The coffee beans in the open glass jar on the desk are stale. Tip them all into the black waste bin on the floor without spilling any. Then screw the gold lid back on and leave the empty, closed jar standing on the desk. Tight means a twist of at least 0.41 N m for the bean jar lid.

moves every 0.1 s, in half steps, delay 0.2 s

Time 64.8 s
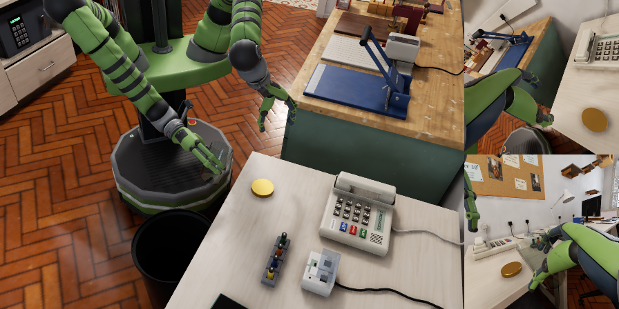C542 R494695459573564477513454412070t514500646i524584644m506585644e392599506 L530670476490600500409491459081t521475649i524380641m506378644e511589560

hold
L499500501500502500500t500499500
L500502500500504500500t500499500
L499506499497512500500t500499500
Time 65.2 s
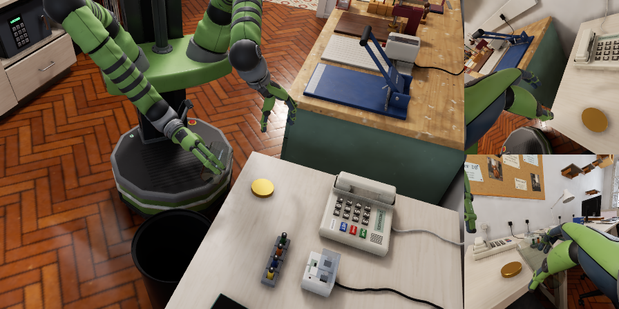C542 R494695459573564477513454412070t514500646i524584644m506585644e392599506 L530670476490600500409491459076t522470650i524380641m506378644e511589560

L497510494497518500500
L495516490497528500500t500499500
L495522487499536499500t500499500
L495528485497542497500t500499500
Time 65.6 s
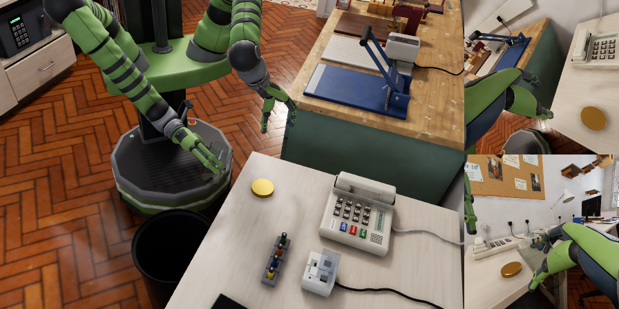C542 R494695459573564477513454412070t514500646i524584644m506585644e392599506 L530671475490599500407491464075t522469650i524380641m506378644e511589560

L494530483496546499500t500499500
L492532482496548499500t500499500
L492532482496550499500t500499500
L492532482496550499500t500499500
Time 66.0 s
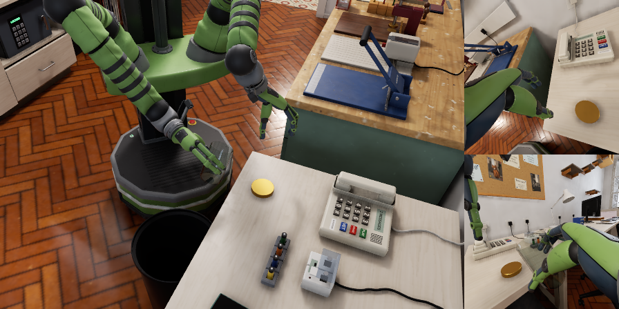C542 R494695459573564477513454412070t514500646i524584644m506585644e392599506 L529676473491600501402491485074t522468650i524380641m506378644e512588561

L492532482496550499500t500499500
L492534482497550497500t500499500
L492534482497550497500t500499500
L492534482497550497500t500499500
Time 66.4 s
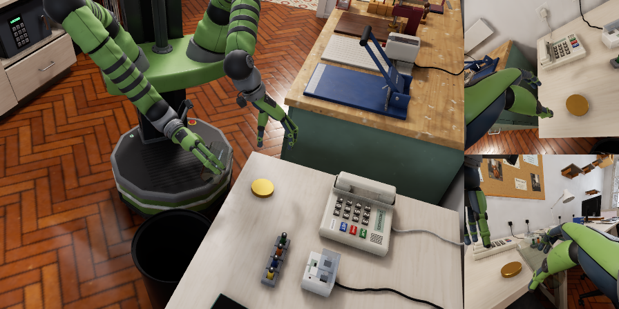C542 R494695459573564477513454412070t514500646i524584644m506585644e392599506 L528681469492600502401492513073t522467650i524380641m506378644e513587562

L492532482496550499500t500499500
L492532482496550499500t500499500
L494532480496550499500e527512498
L495536482497548497500t500499500e527516495
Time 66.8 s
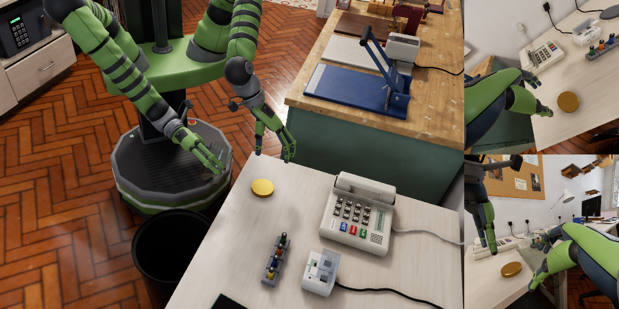C542 R494695459573564477513454412070t514500646i524584644m506585644e392599506 L527687466494600503409493541072t522466650i524380641m506378644e515587563

L494540483497546497500t500499500
L493544485499544499500t500499500
L493548485499540499500t500499500
L494550486499534499500t500499500
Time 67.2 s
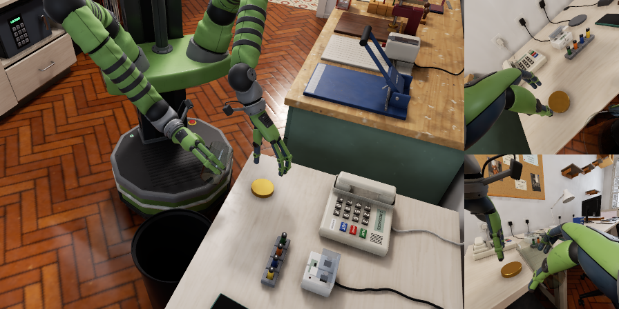C542 R494695459573564477513454412070t514500646i524584644m506585644e392599506 L526693462496600503423495564071t523465650i524380641m506378644e519589562

L494548489499526499500t500499500
L496538493499520499500t500499500
L497530497500514500500t500499500
L500518497t500499500
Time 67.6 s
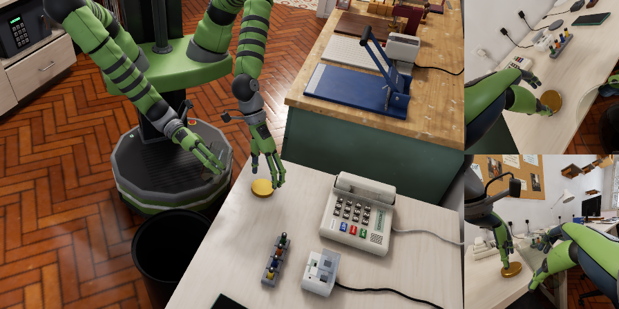C542 R494695459573564477513454412070t514500646i524584644m506585644e392599506 L525701460498600503438496578070t523464650i524380641m506378644e521592560

L500508500499504501500t500499500
Lt500499500
Lt500499500
Lt500499500
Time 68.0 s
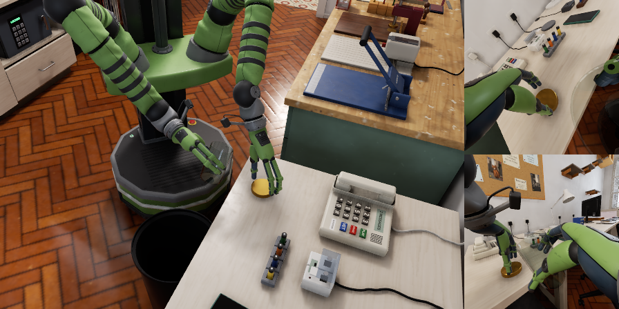C542 R494695459573564477513454412070t514500646i524584644m506585644e392599506 L524705459498600503443496582069t523463649i524380641m506378644e522595559

Lt500499500
Rt503524503i498480497m500489498 Lt496528500i499512503m500514500
Lt492551495i499518503m500520500
L500498500t493545494i500519502m500519500
L503498497i500512500m500511500
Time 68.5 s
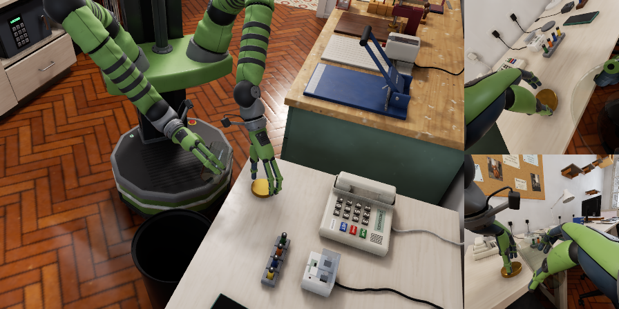C542 R494695459573564477513454412070t514500647i524584644m506585644e392599506 L524705459498600503443496582071t522468650i523383642m506382644e522594559

L504498496499500499500t499505498i500499500m500499500
L507498493t500496501i500500501m500499500
L505496491t500501498i500504500m500505500
L507496490499500499500i500503500m500505500
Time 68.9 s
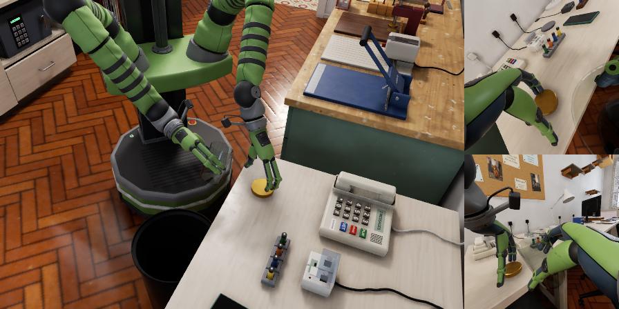C542 R494695459573564477513454412069t515501647i523585644m506585644e392599506 L525705458498600503443497582096t515512646i523401644m506400644e522595559

L507498490i500503499m500505499
Rt501523502 L508498488499500499500t500500502i500500499m500500499
L508500488497500497500t500495503i500502500m500501500
L507500487t500501500i500501500
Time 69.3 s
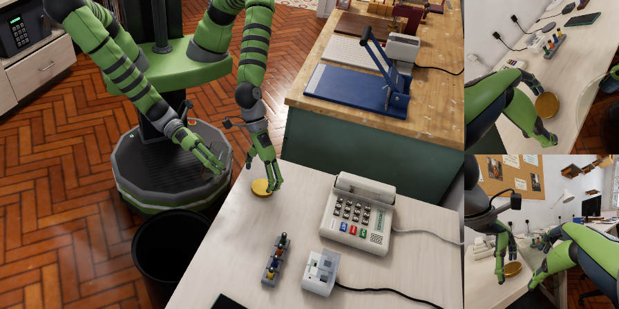C542 R494695459573564477513454412069t515501647i523585644m506585644e392599506 L526705457498600502443498582094t515512644i523403644m506404644e522596558

L505502489t500501498
L505502491t500500499
L506502494497500500500t500499500
L504500496t500500499
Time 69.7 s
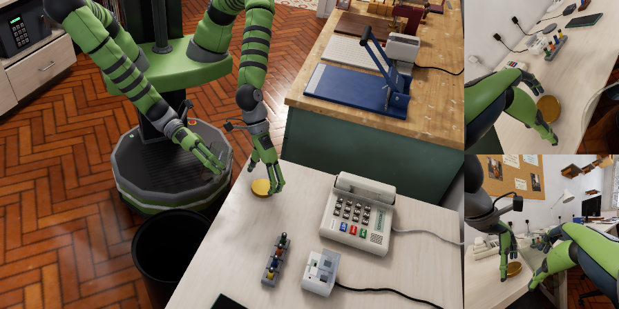C542 R494695459573564477513454412069t515501647i523585644m506585644e392599506 L527705454500600501443499582093t515514645i523405644m506405644e522597557

L503500497t500501499
hold
Rt500523502
L501498501
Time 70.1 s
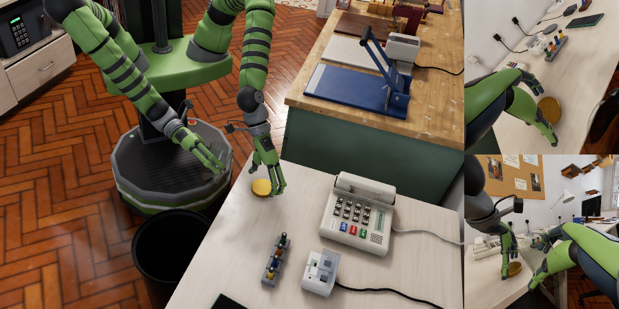C542 R494695459573564477513454412069t515501647i523585644m506585644e392599506 L528706453500600500443500582093t515513644i523405644m506405644e522598556

hold
hold
L499502501
L499506501
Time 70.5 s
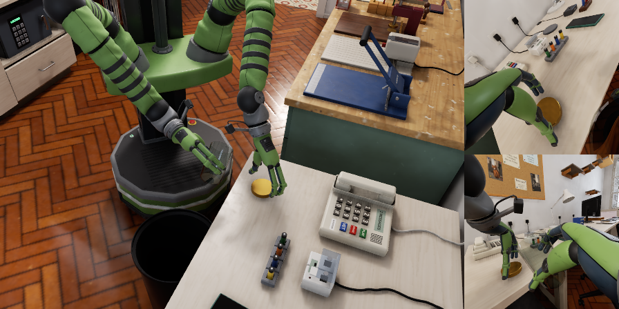C542 R494695459573564477513454412070t513501647i523585644m506586644e392599506 L528706453500600500443500582093t515513644i523405644m506405644e522598556

L499512501
Rt503523502 L500516503
L500518503
L500518503
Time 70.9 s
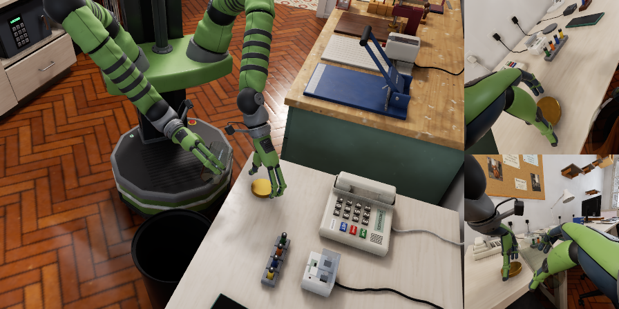C542 R494695459573564477513454412070t513501647i523585644m506586644e392599506 L528708453500600500443500582093t515513644i523405644m506405644e522599556

L499514501
L499510501
hold
hold
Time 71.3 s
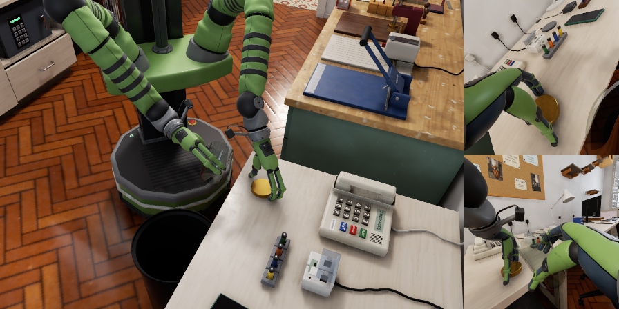C542 R494695459573564477513454412070t514500646i523585644m506586644e392599506 L528711453500600500443500582093t515513644i523405644m506405644e521600555

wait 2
Lt500497499i500503500m500503500
Lt500495499i500505500m500505500
Li500505500
Lt500496500i500505500m500505500
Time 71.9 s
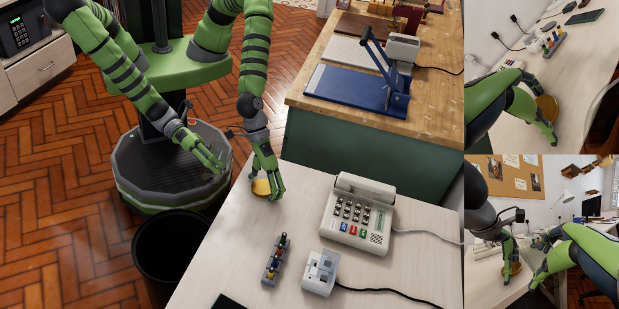C542 R494695459573564477513454412070t514500646i523585644m506586644e392599506 L528711453500600500443500582090t515512643i523407644m506406644e521601554

Lt500495501i500505500m500505500
Lt500495501i500505500m500505500
Lt500495501i500505500m500505500
Lt500495501i500505500m500505500
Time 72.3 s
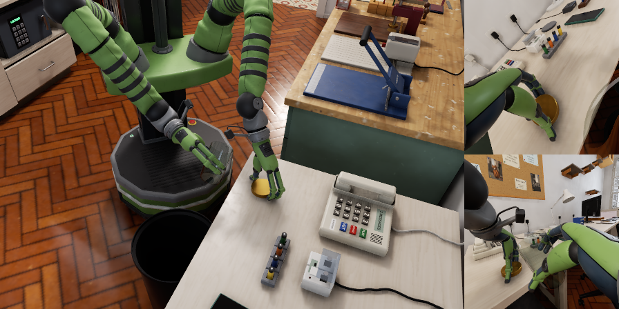C542 R494695459573564477513454412070t514500646i523585644m506586644e392599506 L528711453500600500443500582077t515505644i523414644m506412643e521601554

Lt500499500i501500500m500505500
Lt500498501i500501500m500501500
Lt500494502i500503500
Lt500490502i499506499m500502499
Lt500490502
Li499506500m500503500
Lm500504500
L501498501
L501496501i500506499
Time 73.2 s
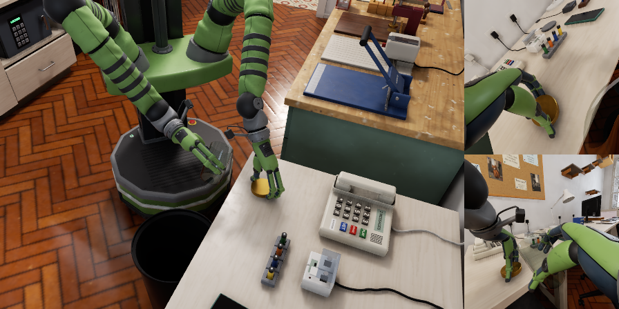C542 R494695459573564477513454412070t514500646i523585644m506586644e392599506 L528711453499600500443500582069t515501645i523417644m506416644e521601554

L501490501
L500484503
L499476501
L499476501
L499478501
L500482503
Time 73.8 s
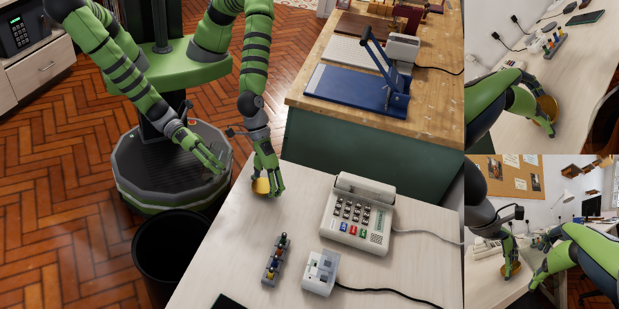C542 R494695459573564477513454412070t514500646i523585644m506586644e392599506 L528709453499600500443500582069t515501645i523417644m506416644e521600555

hold
hold
hold
hold
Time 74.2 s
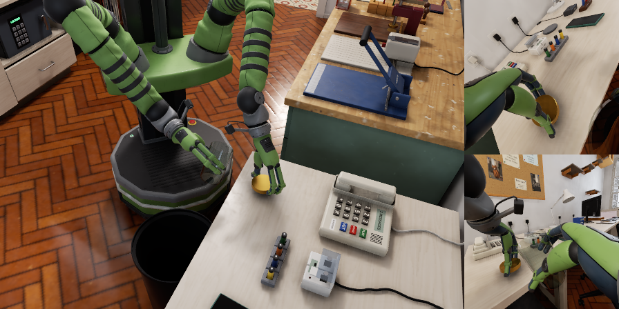C542 R494695459573564477513454412070t514500646i523585644m506586644e392599506 L528706453500600500443500582069t515501645i523417644m506416644e521598556

L503488503
L504478504
R504498504501500499500 L509458508
R510498504504500496500 L513440512e520476525
R521500507508502488500 L520416516e526466536
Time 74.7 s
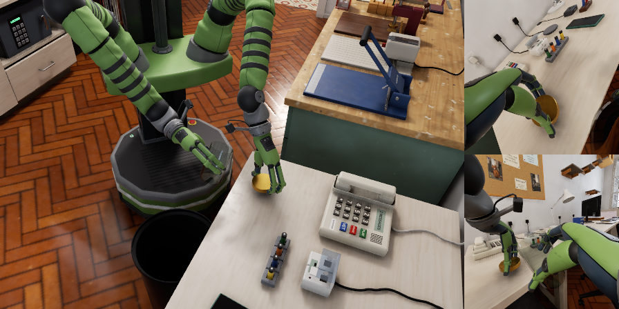C542 R494695459573564477513454412070t514500646i523585644m506586644e392599506 L528705453500600500443500582069t515501645i523417644m506416644e522598557

R530502509512502484500 L526398522e529458544
R543504513516504477500 L535392527e531454552
R556506514519504474500 L542392534e533452556
R570506517522504471500 L552400541e536456558
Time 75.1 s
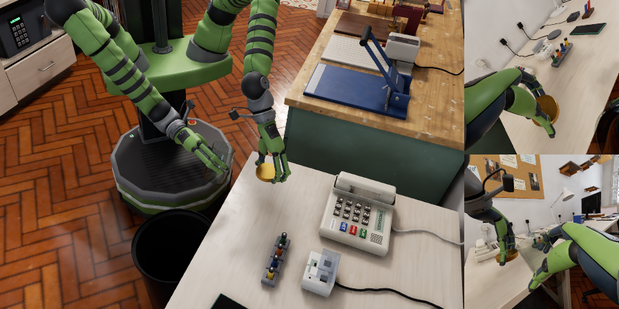C542 R497695460576561479511457411070t514500646i523585644m506586644e393601505 L531693455500600500443500582069t515501645i523417644m506416644e525592562

R584506519522502471500 L558410547e537458560
R595506519520502473500 L559426548
R602508517516502477500 L555442544
R604512516514502483500 L543458536
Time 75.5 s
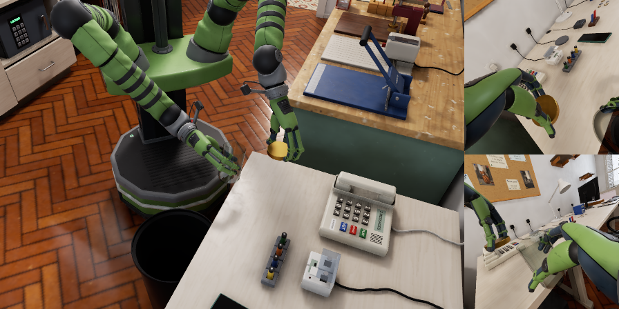C542 R508696462584552484503466406070t514500646i523585644m506586644e397608502 L539677461500600499443500582069t515501645i523417644m506416644e530584572

R598516513510502487500 L532472525
R585520512505502491500t503524503m499488497 L516484515t502491502i499506500
R567524508504502493500
R545522507
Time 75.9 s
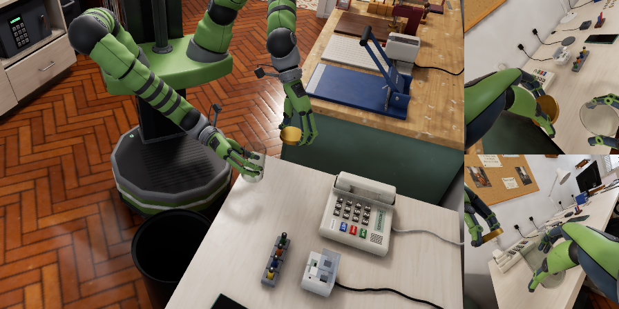C542 R525698465589543488499475403070t514500646i523585644m506586644e407617499 L546669467499600500443500582069t515501645i523417644m506416644e534580579

R528520505
R514514505500500500500
R506510503
hold
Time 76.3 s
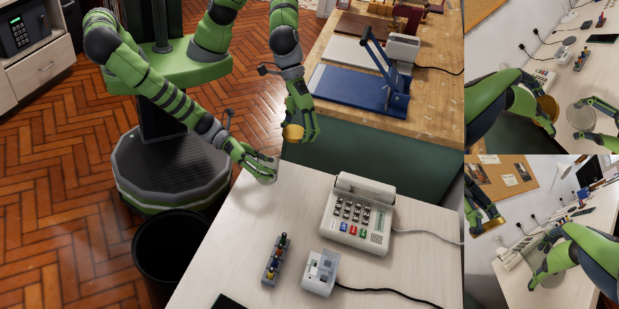C542 R535702466591540488498477403069t515501647i523585644m505585644e414624499 L548669467499600500443500582069t516501645i523417644m506416644e535579580

Lt499492502
Rt500523502
hold
hold
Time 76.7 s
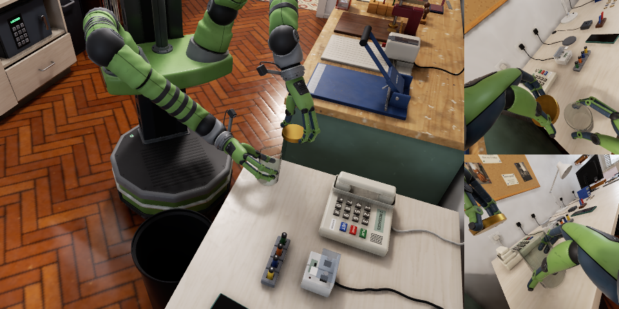C542 R535703466591541488498476403069t516501647i523585644m505585644e415625499 L547669467499600500443500582069t516501645i523417644m506416644e535579580

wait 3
Rt499523502 L497498500
hold
hold
L492502500
L482508499
L464518494
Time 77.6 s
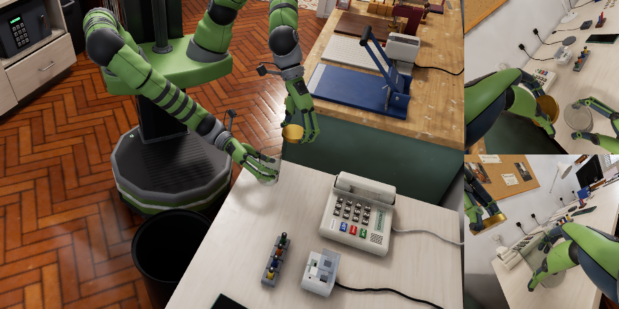C542 R535702466591541488497476403070t515500647i523585644m505585644e415625499 L547669467499600500443500582069t515501645i523417644m506416644e535579580

Rt498523502i499480497 L452526490
L442536486
L439542486
L445544489
